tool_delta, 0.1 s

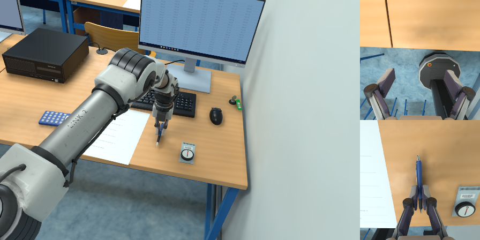R 26 749 788, 0 100 0, 99 0 -12, 8. L -696 673 698, 0 100 0, 99 0 -13, 96. Camera 1543, 9 65 75, 99 -14 0

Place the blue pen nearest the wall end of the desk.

R498508473500500500492 L499500500500500500500
